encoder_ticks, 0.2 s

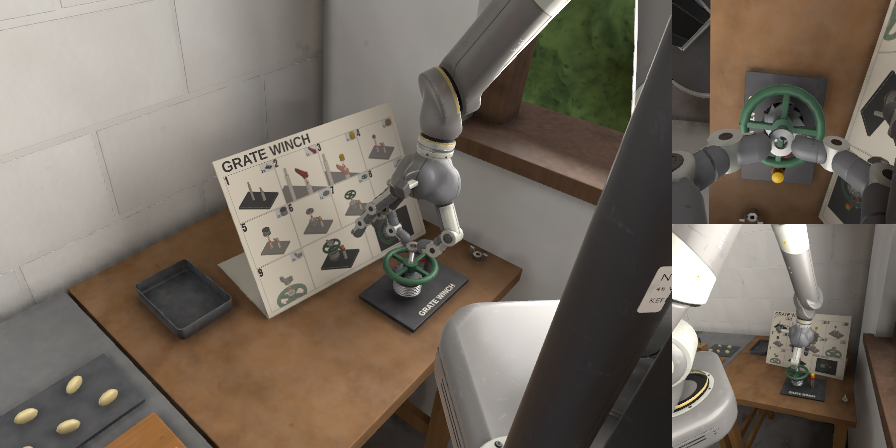R joints 11 30 27 122 -18 43 -38, 454 139 134, -14 13 -98, 69 72 -1, 16, tips 0 -23 158, 30 98 175, 0 17 160, -30 98 175. Torso joints 870. Base. Camera -267 336 726, 80 -7 -60, -7 -100 2
2169,2386,2360,3440,1846,2542,1620,16,0,-23,158,30,98,175,0,17,160,-30,98,175,870,0,0,2048

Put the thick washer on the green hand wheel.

2169,2386,2361,3439,1846,2542,1620,1,0,-20,156,30,105,171,0,12,158,-30,106,171,870,0,0,2048
